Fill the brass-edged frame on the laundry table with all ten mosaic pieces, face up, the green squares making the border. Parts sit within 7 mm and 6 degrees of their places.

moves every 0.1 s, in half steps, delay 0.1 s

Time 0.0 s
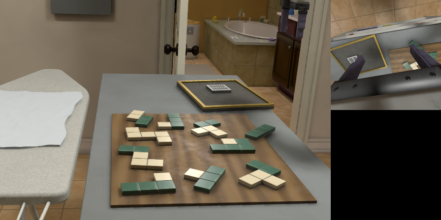C519 R602554612500600500517500401110e624528530

hold
B504502501
B515507505
B529514509
B541520513
B548523515
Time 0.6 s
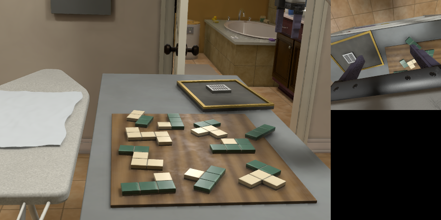C519 R594554604500600500519500402110e619528525

B551524516
B548523515
B541520513
B530515510
B516508505
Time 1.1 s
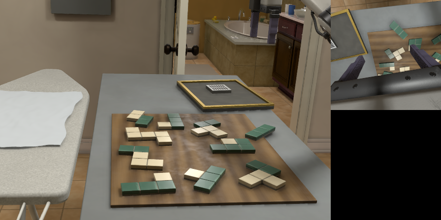C519 R571554579500600501524501403110e600528502

hold
hold
hold
hold
hold
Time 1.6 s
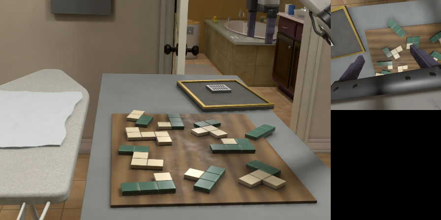C519 R569554577500600500525500403110e597528498

hold
hold
R492506490500492500460
R485514478500484500460
R473522461500476500460
R462528449500470500500
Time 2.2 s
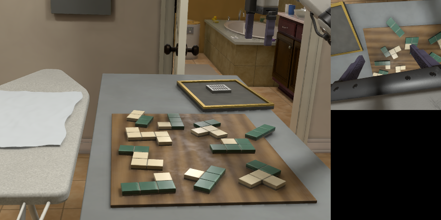C519 R567555575500600500530500405109e598529496

R454536437500468500460
R448542426500468500472
R444544420500468500500
R442544420500468500500
R442546420500468502500e523522473
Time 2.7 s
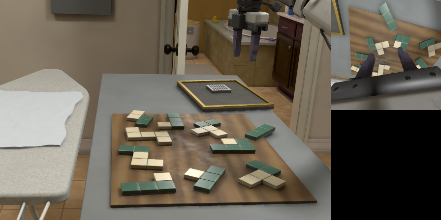C519 R555565557500600500557500418052e604536487

R442546420500468502500
R443544418498468500500
R443544418500466500500
R442546420500466502500
R442546420498468502500
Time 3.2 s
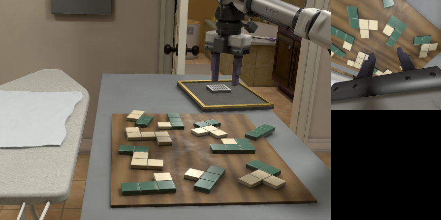C519 R539578534501600501579500439052e608542481

R442546420498468500500
R440544420500468500500
R440544420500468502500
R442546420500468502500
R442546420500468502500
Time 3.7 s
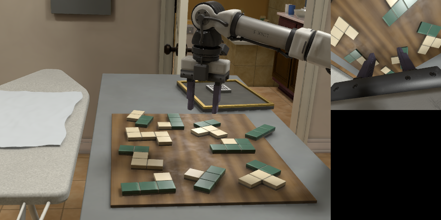C519 R524591512501600500594500466052e606549479

R440546420500468502500
R440548422498468500500
R444548426498468500500
R450546432500468502500
R456542443500468502500
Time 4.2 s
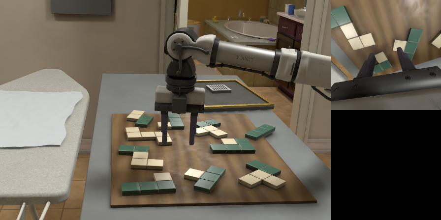C519 R509604490501600500600499496052e598556482

R465536459498474502500
R477528475498482502500
R488514488500490502500
hold
hold
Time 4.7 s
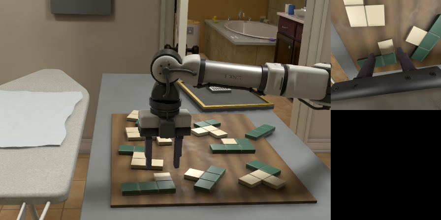C519 R502613479500600500599500517052e591562486

hold
hold
hold
R504514500500498498500
R508526498
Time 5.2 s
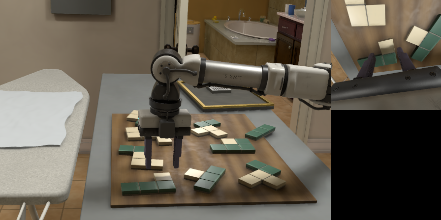C519 R502613480500600500598500517052e591562486

R506528498500498500500
R502522498
R500518500
R500516500
R500510500
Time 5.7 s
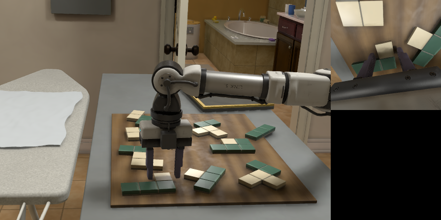C519 R503619479500600500598500519052e593564484

hold
hold
R500500502500500500473
hold
R500500500
hold
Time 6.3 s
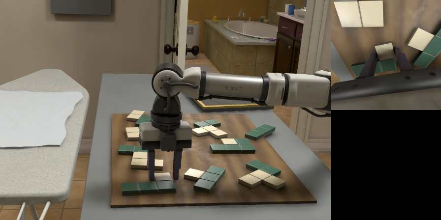C519 R503620479500600500598500519038e593565484

hold
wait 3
R500486500
R502472502
R506462514500494500500
R511460528500488500500
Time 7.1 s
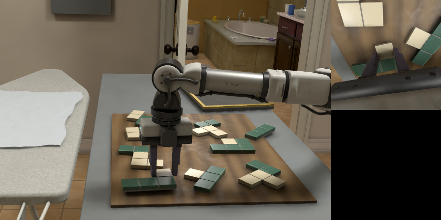C519 R503617480500600500598499519037e593564484

R521464549498482500500
R528470567498478500500
R535478583500476500500
R541484593502474498500
R543488601502474498500
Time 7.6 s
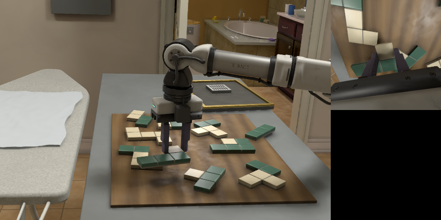C519 R510609497500600499593500538037e598558482

R543494605500474500500
R545498605500474500500
R545498605500476500500
R543498605500476500500
R543500605500476498500
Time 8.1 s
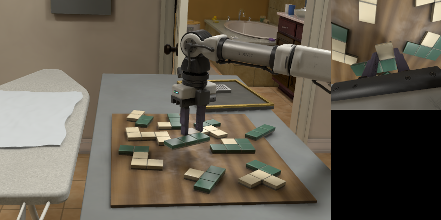C519 R521608525500600499581500559037e600553481

R543500605500474498500
R543500603500474500500
R545498603500476500500
R545498603500476500500
R543500603500474500500e463498535
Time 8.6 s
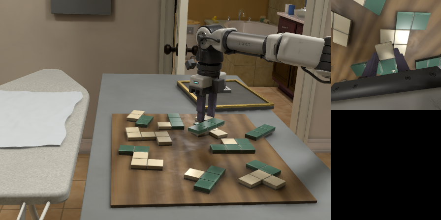C519 R533608554501600499565500576037e595547487

R543498603500474500500e455514537
R543498603500476500500
R543498603500476500500
R543500603500474500500e454500559
R543500603500474500500e448516564
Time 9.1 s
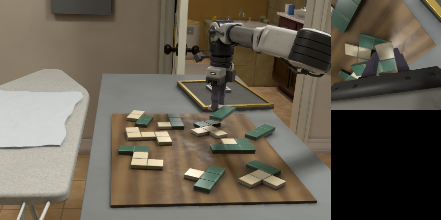C519 R544608583500600499545500589037e584546500

R543500603500474500500e452508571
R543498603500476500500e460490579
R543498603500476500500e465484585
R543498603500474500500e461508589
R543498603500474500500e463518591
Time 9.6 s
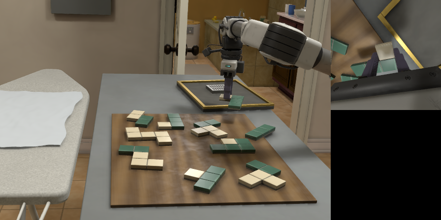C519 R556608611500600499523501597037e571546520

R541498603500476500500
R543500603500476500500
R543500603500474500500
R541502601500474500500
R539506597502476500500
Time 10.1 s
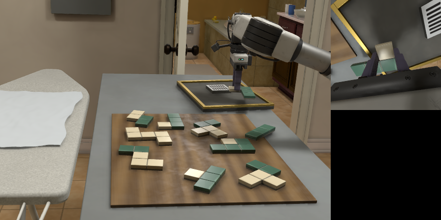C519 R567608640500600499498501600037e565546547

R537510587502476500500
R532510573500476500500
R522512555500480500500
R515512536500486500500
R508508516500492500500
